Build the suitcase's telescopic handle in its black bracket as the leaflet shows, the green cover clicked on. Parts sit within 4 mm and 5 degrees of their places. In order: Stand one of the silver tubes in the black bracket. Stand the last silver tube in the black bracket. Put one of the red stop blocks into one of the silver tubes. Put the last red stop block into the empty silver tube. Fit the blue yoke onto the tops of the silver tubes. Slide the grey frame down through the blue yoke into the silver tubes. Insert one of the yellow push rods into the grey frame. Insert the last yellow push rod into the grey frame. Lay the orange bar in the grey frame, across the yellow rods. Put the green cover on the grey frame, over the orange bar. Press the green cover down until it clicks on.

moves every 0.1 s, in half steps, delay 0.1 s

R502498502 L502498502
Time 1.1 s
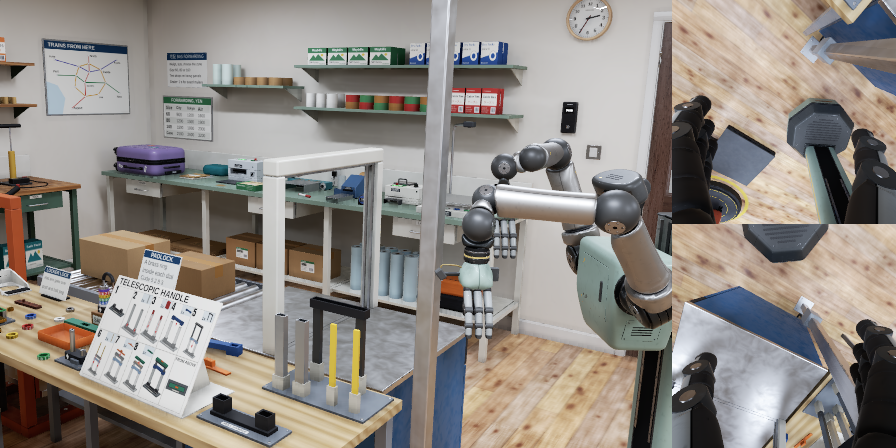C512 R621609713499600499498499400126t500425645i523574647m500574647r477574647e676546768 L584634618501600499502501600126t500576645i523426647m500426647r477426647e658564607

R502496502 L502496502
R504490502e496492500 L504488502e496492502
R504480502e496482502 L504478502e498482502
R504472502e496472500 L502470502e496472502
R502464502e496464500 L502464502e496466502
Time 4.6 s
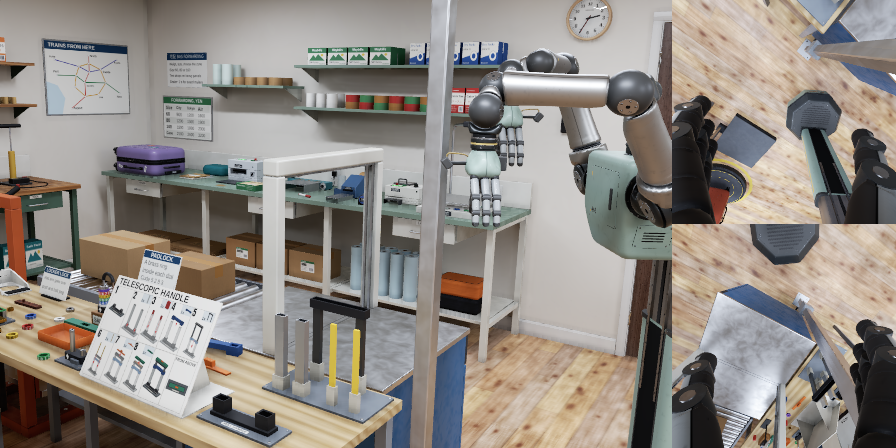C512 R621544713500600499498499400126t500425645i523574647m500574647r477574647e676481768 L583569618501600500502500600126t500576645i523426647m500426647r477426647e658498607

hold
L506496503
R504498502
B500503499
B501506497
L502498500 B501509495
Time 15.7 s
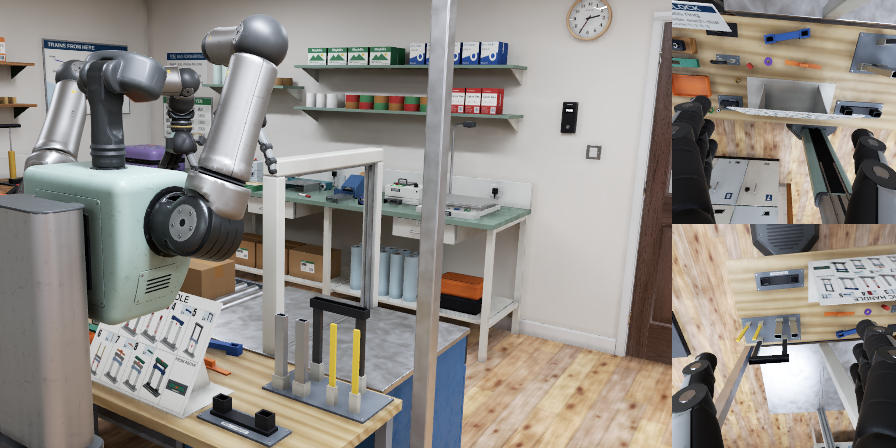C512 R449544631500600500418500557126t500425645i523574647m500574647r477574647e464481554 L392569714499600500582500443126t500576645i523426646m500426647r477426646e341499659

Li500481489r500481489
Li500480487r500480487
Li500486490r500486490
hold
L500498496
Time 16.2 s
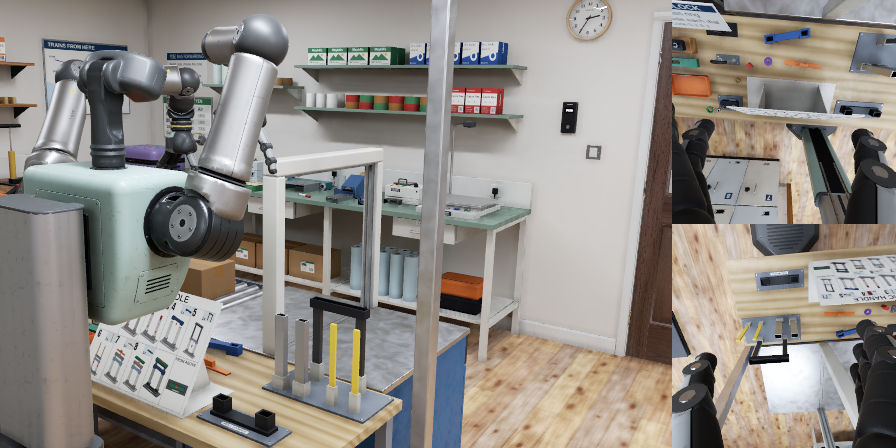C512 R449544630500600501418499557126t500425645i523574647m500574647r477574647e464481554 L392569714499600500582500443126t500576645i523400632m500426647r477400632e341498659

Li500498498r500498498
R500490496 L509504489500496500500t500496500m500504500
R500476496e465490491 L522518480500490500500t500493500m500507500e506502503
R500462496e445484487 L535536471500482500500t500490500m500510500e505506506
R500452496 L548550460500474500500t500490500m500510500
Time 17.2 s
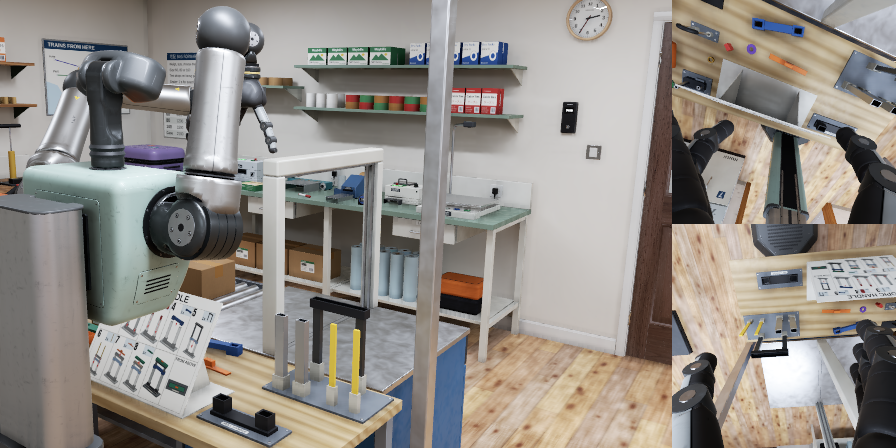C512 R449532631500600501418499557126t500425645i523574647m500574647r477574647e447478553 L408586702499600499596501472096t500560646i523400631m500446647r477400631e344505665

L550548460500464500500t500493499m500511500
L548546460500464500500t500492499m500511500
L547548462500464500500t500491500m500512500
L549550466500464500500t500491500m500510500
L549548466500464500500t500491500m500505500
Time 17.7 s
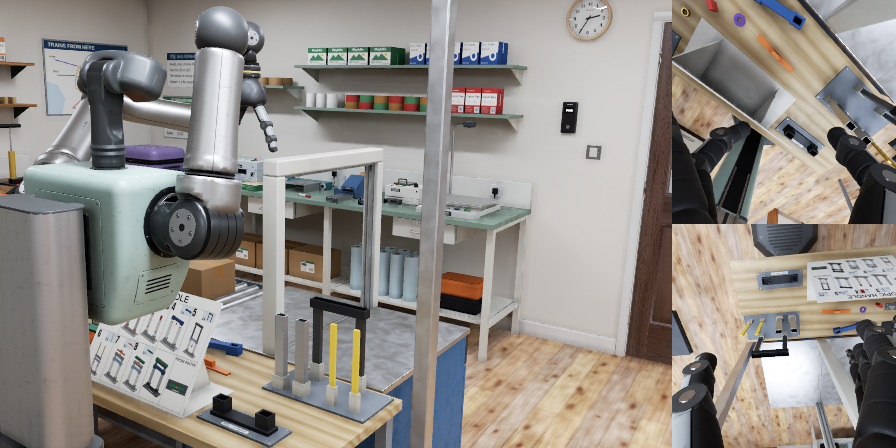C512 R449531630500600501418499557126t500425645i523574647m500574647r477574647e446478554 L422601692498600499600502507071t500550645i523400631m500462647r477400631e353512670

L549546466500464500500t500491500m500504500
L549546466500464500500t500491500
L549548466500464500500t500490500e554530505
L551548464500464500500t500495499i500498498m500509498r500498498
L553550466500464500500t500481496i500501500m500530490r500501500
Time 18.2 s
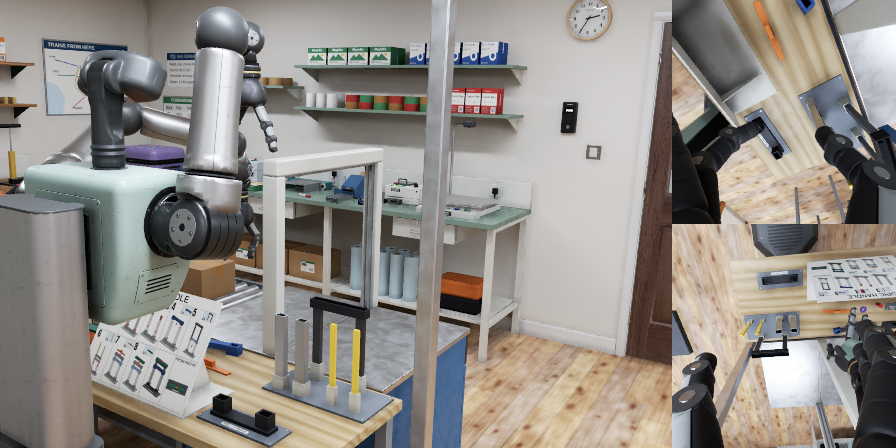C512 R449531631500600501418500557126t500425645i523574647m500574647r477574647e446478554 L435614684498600498592502540052t500538645i523400631m500469647r477400631e366521673

L557552467500464500500t500499500i500498498m500499500r500498498
L559552469500466500500t500496500m500498501
L561552469500466500500t500504501i500496496m500483504r500496496
L565554469500466500500i500496496r500496496
L564552473502468500500
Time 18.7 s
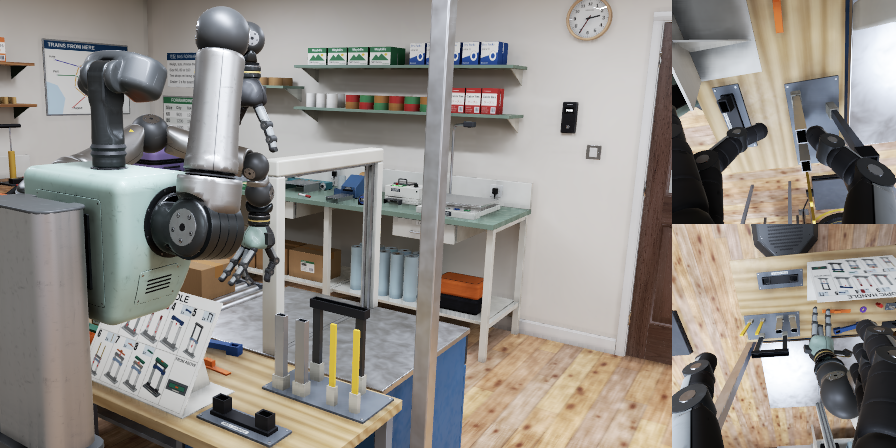C512 R450531631500600501418499557126t500425645i523574647m500574647r477574647e446478554 L451629675498600498573503568038t500531644i523401633m500475646r477401633e382532672

L556544479502474500500
L543530488500482498500i500496496r500496496
L525516494500490498500
L508506497
hold
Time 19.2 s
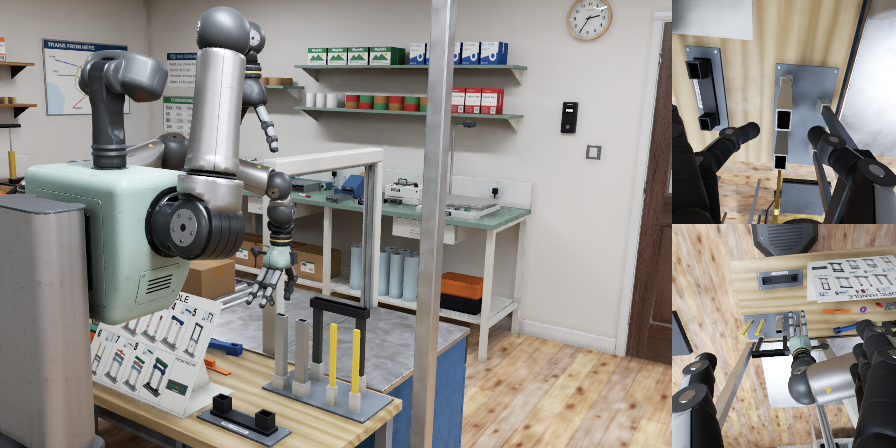C512 R450531630500600501418499557126t500425645i523574647m500574647r477574647e446478553 L465640671498600497557503582045t500532644i523402633m500469646r477402633e396542667

Li500496496r500496496
hold
Lr500494494
hold
R498498496 L496496496i500496496
R499498494 Lr500496496
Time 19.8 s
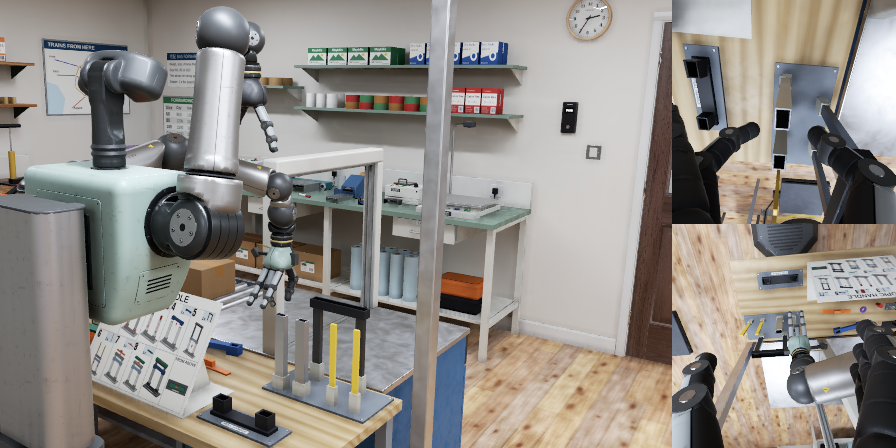C512 R450531630500600501418499557126t500425645i523574647m500574647r477574647e446478554 L465640671498600498557503582045t500532644i523402633m500469646r477401632e396542667

hold
hold
Li500496496
L500500498t500499500i500495495m500501500
L502516496t500496500m500505500r500496496
L504534494
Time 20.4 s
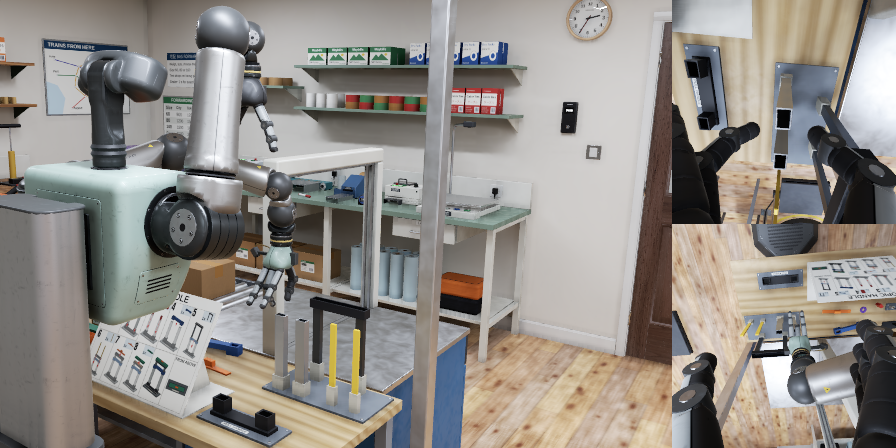C512 R450531630500600501418499557126t500425645i523574647m500574647r477574647e447478553 L465640671499600498557503582045t500532644i523403634m500470646r477402633e396542667

L503544494t500496500m500505500
L500546496t500495499i500496496m500507498
L500542496t500482495i500498498m500527490r500498499
L498536496t500499501i500495496m500500501r500496496
L498520498
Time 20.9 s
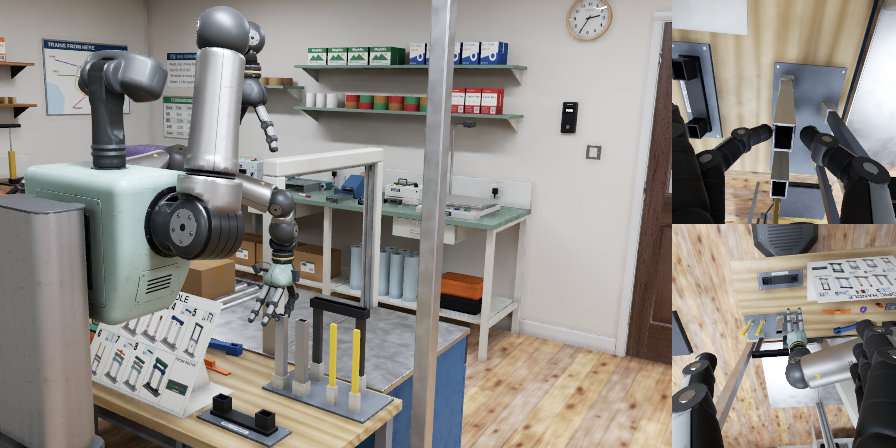C512 R450531630500600501418499557126t500425645i523574647m500574647r477574647e446478553 L466652670498600497557503582017t500521643i523403634m500487642r477401633e398549667

Lt500507502m500487504
Lt500504501r500498498
Li500498498m500498500
hold
hold
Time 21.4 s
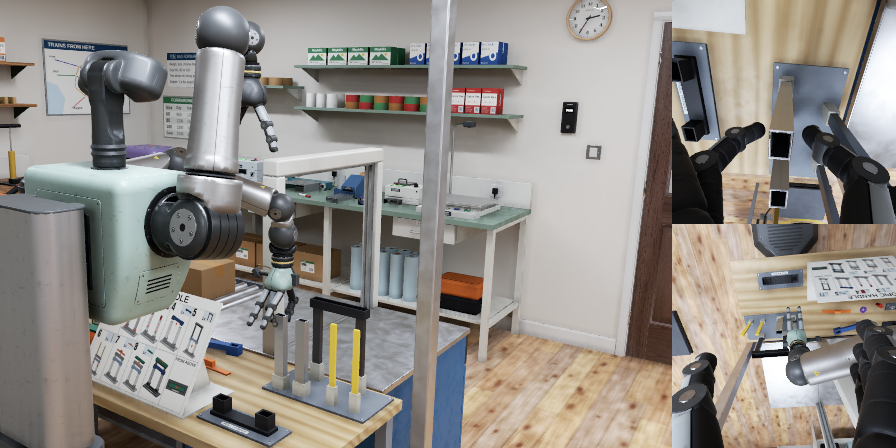C512 R450531630500600501418499557126t500425645i523574647m500574647r477574647e447478553 L466654670498600498557503582035t500527645i523399630m500475647r477398629e399551667

Li500498498
hold
Li500497497
Ri500501500r500501500
Ri500507497r500507497
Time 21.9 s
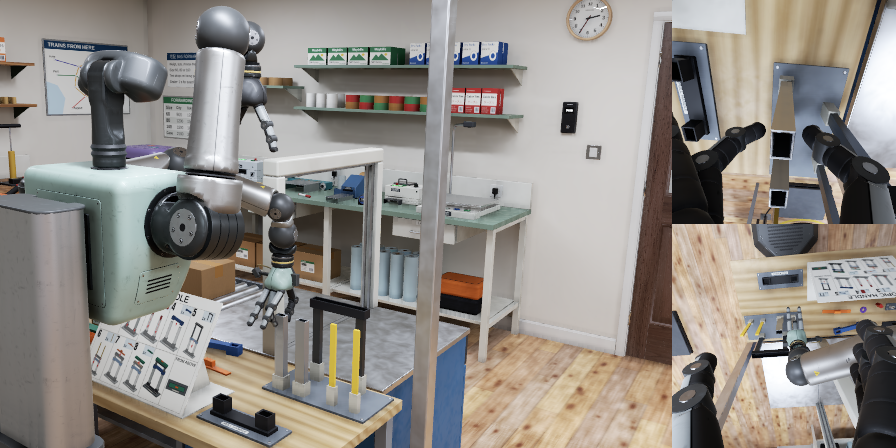C512 R450531630500600501418499557126t500425645i523574647m500574647r477574647e447478553 L466654670498600498557503582035t500527645i523399631m500475647r477398629e399551667

Ri500516492r500516492
Ri500518490r500518490
Ri500520487r500520487
Ri500515490r500515490
Ri500510492r500510492
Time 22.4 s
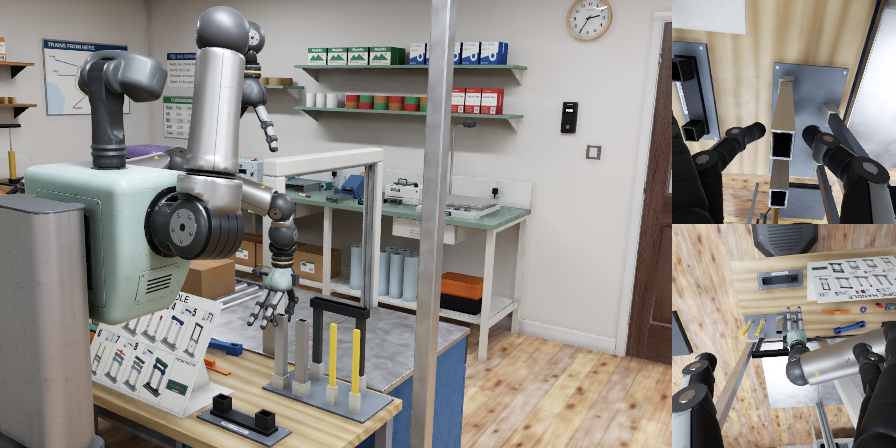C512 R450531630500600501418499557126t500424645i523595635m500574647r477595635e447478553 L466654670498600498557503582035t500527645i523400631m500475647r477398629e399551667

Ri500505496r500505496
Ri500502498r500502498
Rt500503500m500498500 Lt500497500i500498498m500502500
Rt500506500m500494500 L496498496t500494500m500506500
R502504496500498500500t500509500m500491500 L497496494t500491500m500509500
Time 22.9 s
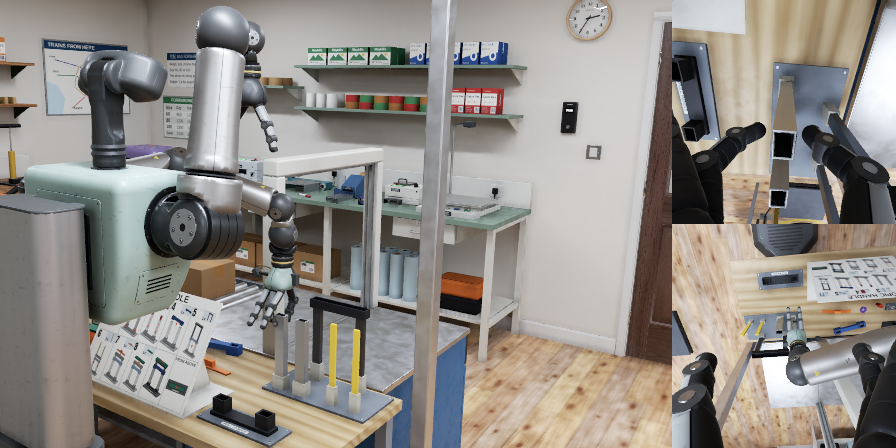C512 R450531630500600501418499557126t500426645i523601631m500572647r477601631e447478553 L466654670498600498557503582033t500526645i523400631m500476647r477398629e399551667

R515516491500494500500t500510500m500490500 Lt500498499m500503499
R529534484500488500500t500510500m500490500e566504482 Lt500485494i500499499m500522491r500502502
R546554480500478500500t500508500m500490500e585508473 Lt500498500i500497497m500502500r500499500
R558570479500472502500t500507499m500489499r500502498e594516476 Lm500499501
R560580481500466502500t500506499i500502498m500489499 Lt500483493i500498499m500524489r500503502
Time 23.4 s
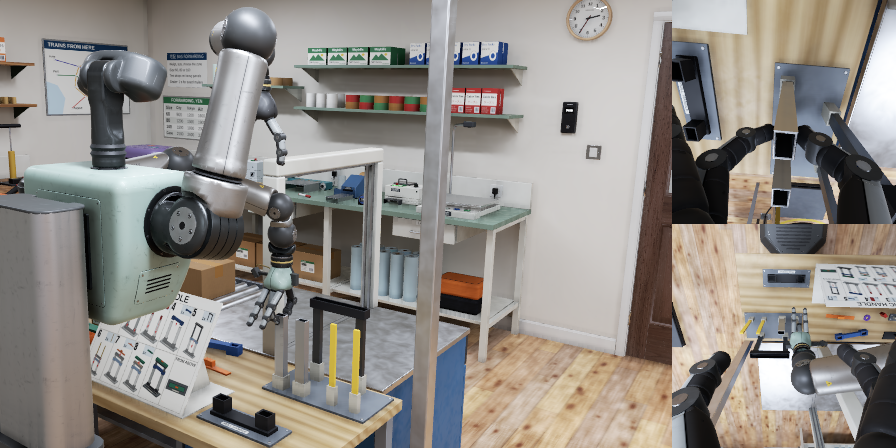C512 R458541627500600500411500546100t500439646i523601631m500557647r477601631e459478549 L466653669499600498557503582017t500519644i523401632m500484645r477398629e398551667

R555582487500464500500t500506500m500489500 L498496498t500467481i500501501m500546467r500506505
R549582494502464500500t500507500m500489500e582536507 L496488500t500460472i500505504m500552452r500506505
R542580500502464500500t500508500m500489500e573538514 L496474500i500506505r500506505e500482496
R538580505500464500500t500509500m500488500e560538523 L496462498t500460473i500507505m500552452r500506505e498474496
R533580509500462500500t500509500m500489500e559544533 L496454498t500461473i500506504r500507505e498472496
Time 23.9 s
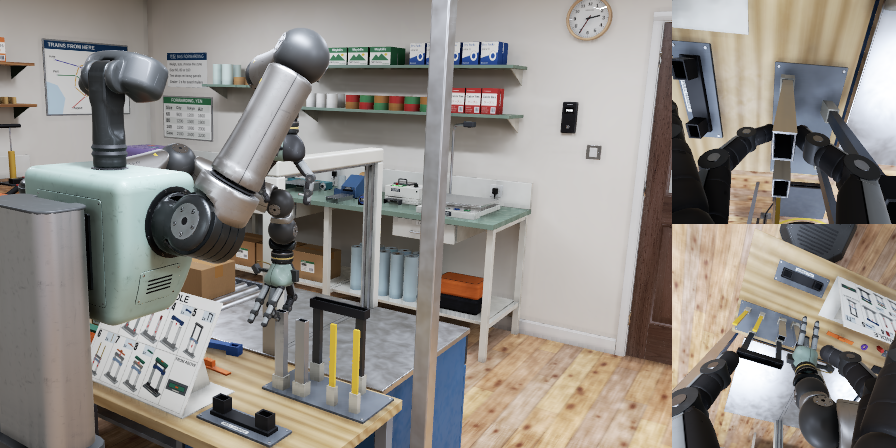C512 R473564626499600500401499514075t500448645i523600631m500541646r477600631e482487547 L466650669499600498557503582013t500516643i523405636m500486645r477404635e398548667

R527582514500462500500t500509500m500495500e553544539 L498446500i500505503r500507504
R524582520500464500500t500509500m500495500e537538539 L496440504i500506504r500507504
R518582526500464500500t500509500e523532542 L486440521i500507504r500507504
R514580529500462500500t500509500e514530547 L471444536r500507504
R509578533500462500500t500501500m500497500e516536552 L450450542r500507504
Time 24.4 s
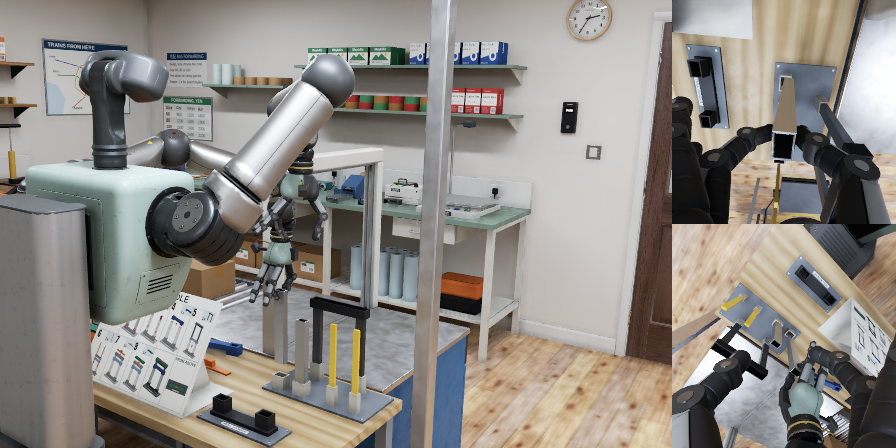C512 R480587631499600499402498479054t500460645i523600632m500532647r477600631e494497557 L464635672499600498557503582013t500516643i523414642m500486645r477414641e395539667

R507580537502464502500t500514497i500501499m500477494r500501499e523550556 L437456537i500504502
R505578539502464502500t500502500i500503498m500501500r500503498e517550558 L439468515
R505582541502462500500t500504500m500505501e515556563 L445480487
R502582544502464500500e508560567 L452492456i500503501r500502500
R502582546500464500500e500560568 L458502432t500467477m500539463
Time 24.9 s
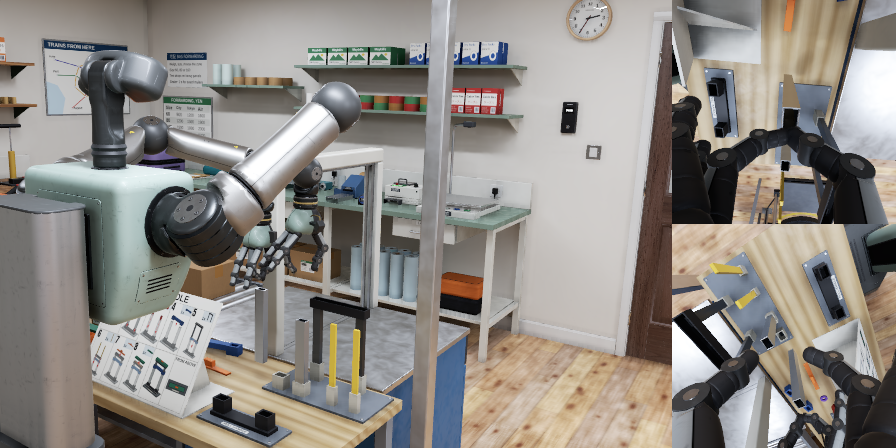C512 R483610642498600498416497446043t500467645i523601630m500528646r477601630e498509572 L450627676499600498557502582000t500509640i523419644m500499639r477420645e380532673

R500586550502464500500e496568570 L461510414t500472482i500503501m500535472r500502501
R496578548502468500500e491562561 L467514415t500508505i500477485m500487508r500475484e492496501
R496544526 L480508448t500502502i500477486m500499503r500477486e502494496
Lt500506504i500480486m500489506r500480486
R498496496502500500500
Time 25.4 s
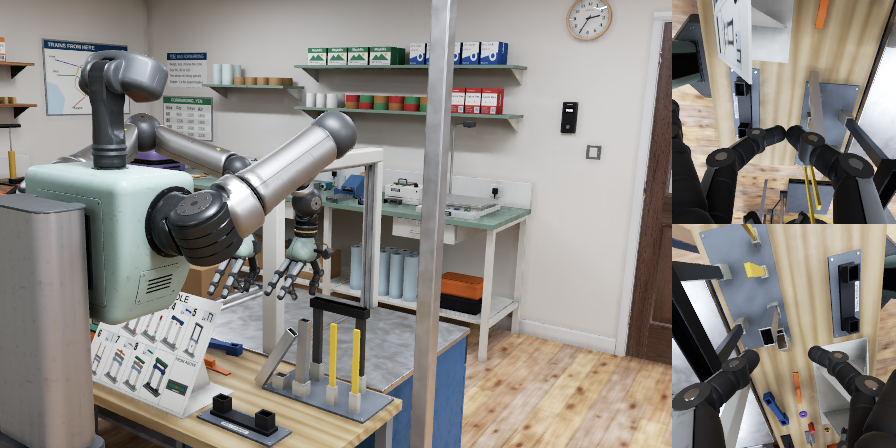C512 R483628653498600497432497427046t500467645i523602629m500531647r477602629e497523587 L442629659499600498557502582000t500511643i523402633m500494644r477402633e375530675

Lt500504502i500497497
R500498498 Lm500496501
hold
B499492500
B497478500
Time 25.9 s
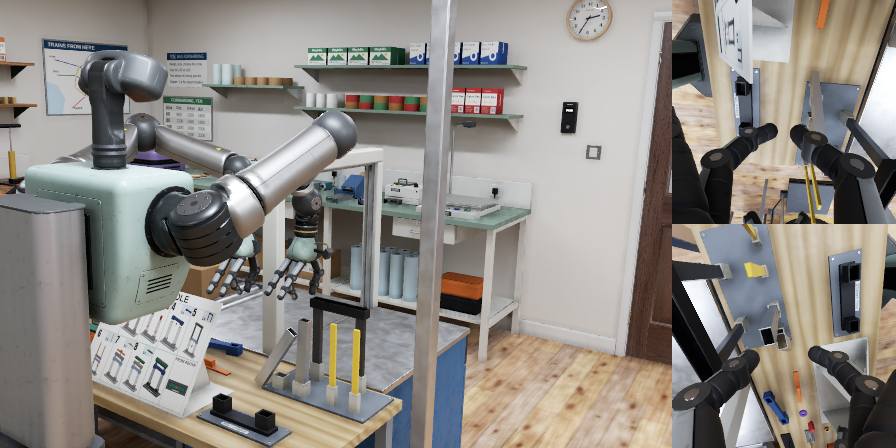C512 R483628653498600498432497427046t500467645i523602629m500531647r477602629e497523586 L442629659499600498557503582012t500515645i523401632m500486647r477398629e375530675

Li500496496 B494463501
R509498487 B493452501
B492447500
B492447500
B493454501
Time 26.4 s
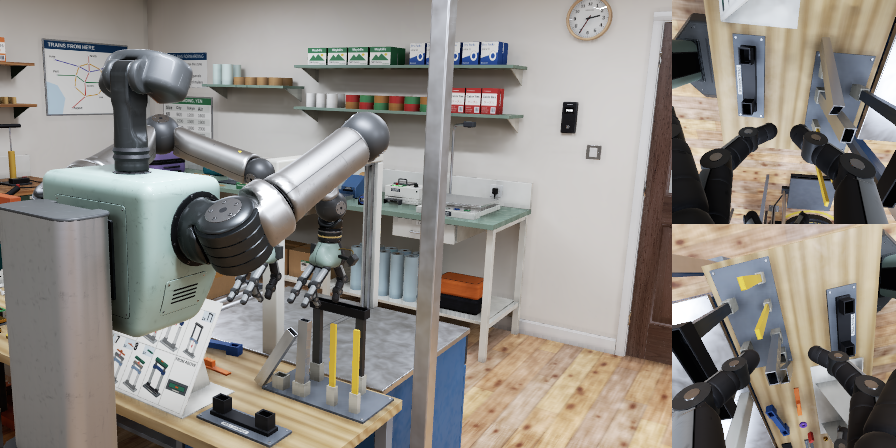C512 R501627636498600498432497427046t500467645i523602629m500531647r477602629e513523572 L460629642498600498557503582012t500515645i523400632m500486647r477398629e390530660

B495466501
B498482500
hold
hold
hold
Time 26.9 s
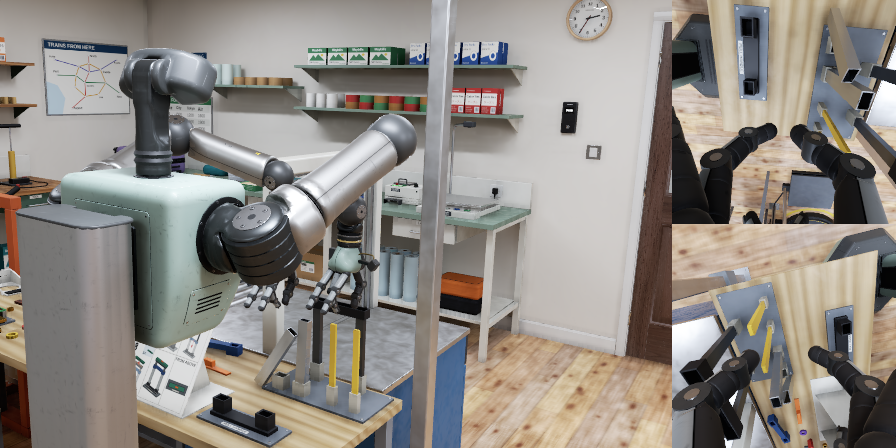C512 R509628629498600498432497427046t500467645i523602629m500531647r477602629e523523563 L468629635499600498557503582012t500515645i523400632m500486647r477398629e400530650

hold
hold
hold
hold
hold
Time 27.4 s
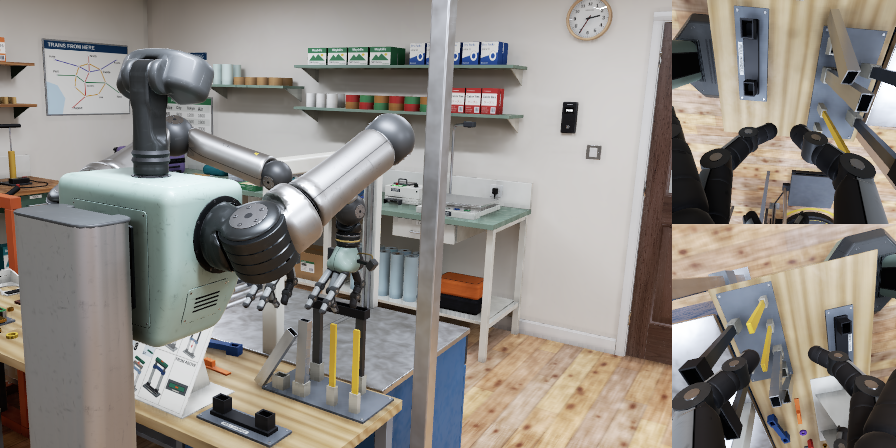C512 R509627628498600498432497427046t500467645i523602629m500531647r477602629e523523562 L468629635499600498557503582012t500515645i523400632m500486647r477398629e400530650

hold
hold
R507510485500498500500 L487508513504500504500t500504500m500497500
R519522469502496500500e527520484 L475520530507500511500t500507500m500493500
R530534456502494498500e542532476 L470534548513498517500t500510500m500490500
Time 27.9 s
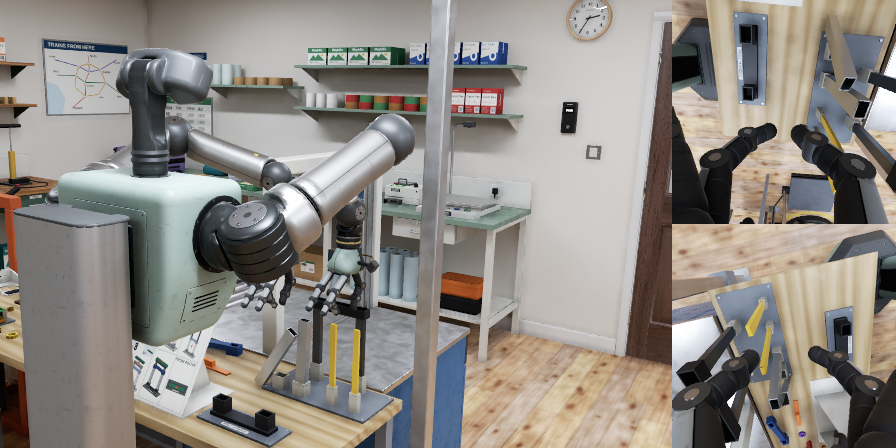C512 R510629627498600498433497426046t500467645i523602629m500531647r477602629e524524562 L466630637496600499557503582015t500517645i523400632m500485647r477398629e401530650

R536542449502492498500e547534470 L471544560518498524500t500512500m500489500e550502478
R539548447502490500500e549542464 L488546567520498528500e579504463
R541548443502490500500e548544460 L508546569520498528500m500495500e598524454
R539544445502490498500e544546460 L527546563518498526500
R532540453500492498500e535542465 L537540555518498522500
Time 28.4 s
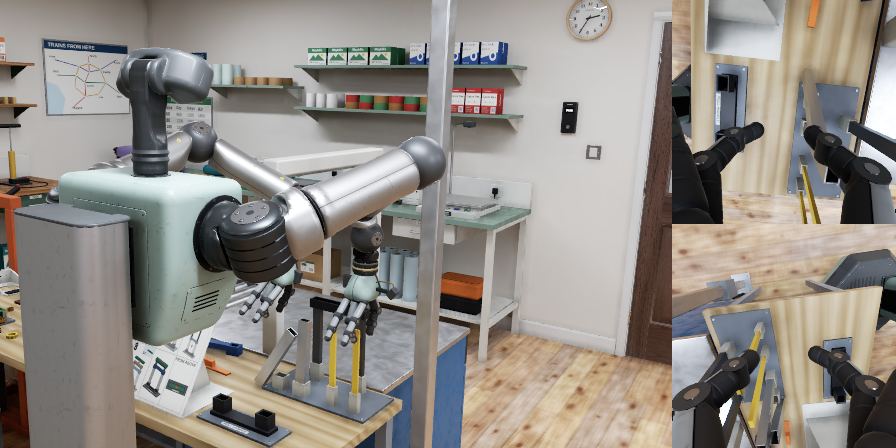C512 R520642613499600500439499421046t500467645i523602629m500531647r477603629e537533551 L463643655473595514555503584039t500529645i523400632m500473647r477398629e416533644

R523532464500494498500 L537530541515500515500
R514520473 L528520526509500511500
R505508486 L513508511
R498500496 L500502502502500500500
hold
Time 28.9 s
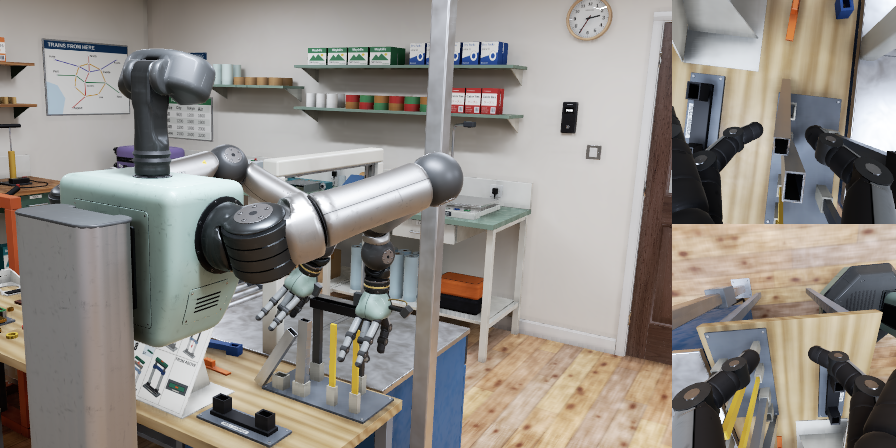C512 R526648606500600500442500418046t500467645i523602629m500531647r477603629e544539544 L471649663462590522554502584040t500530645i523400632m500472647r477398629e435545632

hold
hold
hold
hold
R496496500
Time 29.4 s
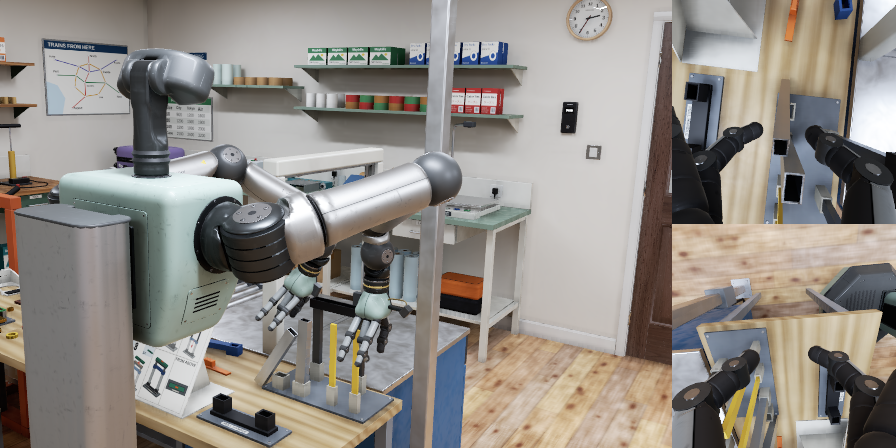C512 R526648606500600500442500418046t500467645i523602629m500531647r477603629e543539544 L470649664463590522554502584040t500530645i523400632m500472647r477398629e435545632

R496496502
L496498500
hold
hold
L500516496500502500500i500497497m500501500
L503536492500502502500t500491498i500498498m500514496r500502502
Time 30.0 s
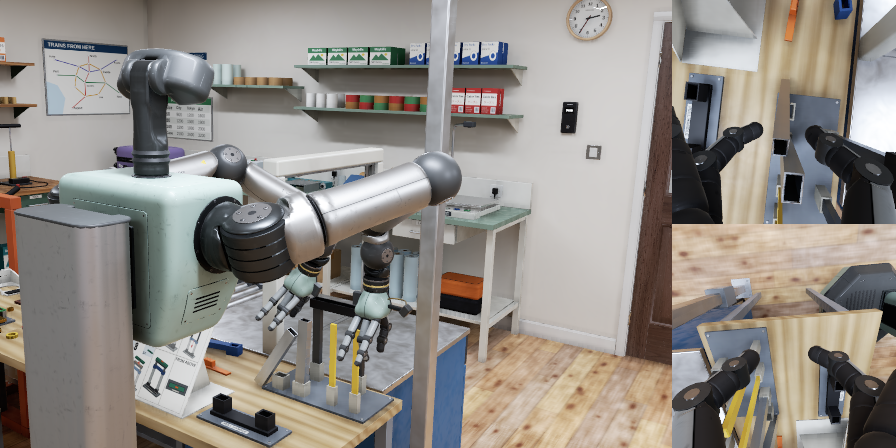C512 R526648606500600500442500418046t500467645i523602629m500531647r477603629e543539544 L470649664463590522554502584040t500530645i523400632m500472647r477398629e435545632

L505546490t500499500i500497497m500502500r500499500
L507546491t500494499i500497497m500509498r500501501
L500542496t500501501i500498498m500495502r500500499
L496536498
L494518499m500495501r500497497
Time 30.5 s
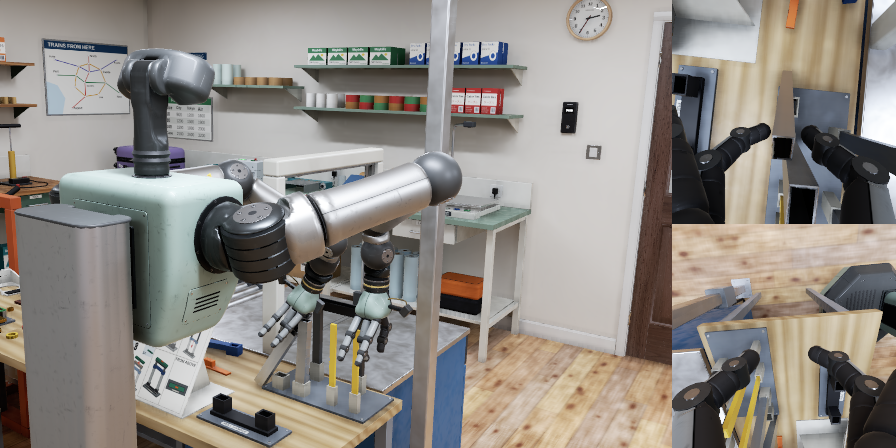C512 R526648606500600500442500418046t500467645i523602629m500531647r477603629e543539544 L472660662462590522555503584028t500525644i523402633m500480645r477399631e439555629

Li500495496
L496498500r500496496
Li500497497r500496496
Lt500498500i500497497m500502500r500497497
Lt500494500m500505500
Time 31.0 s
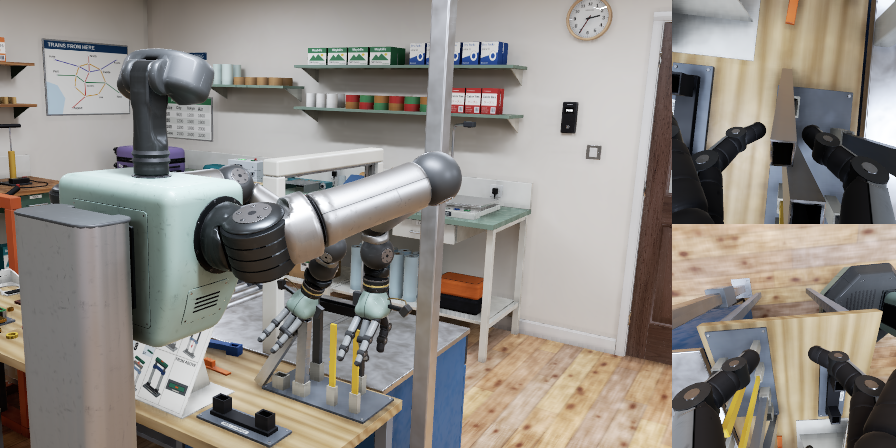C512 R526648606500600500442500418046t500467645i523602629m500531647r477603629e543539544 L472663662462590522555502584034t500527645i523400631m500475647r477401632e439557629

Lt500491500m500509500
Lt500495500m500505500
Lt500495500m500505500
Lt500499500m500502500r500497497
Lt500488496i500498498m500518493r500498498
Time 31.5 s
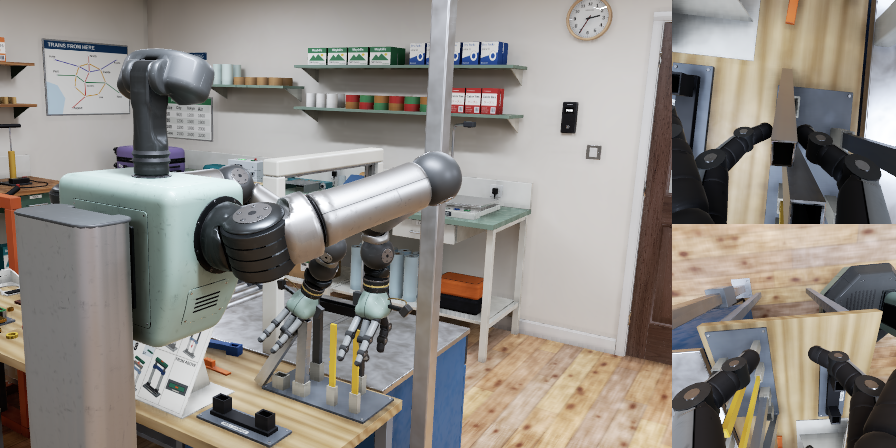C512 R526648606500600500442500418046t500467645i523602629m500531647r477603629e543539544 L472663662462590522555502584020t500520645i523401632m500482647r477401632e439557629

Lt500472485i500501500m500540475r500501500
Lt500460473i500503503m500552455r500503503
Lt500463475i500505504m500549459r500505504
Lt500465478i500504503m500549462r500505503
Li500505503m500549461r500505503
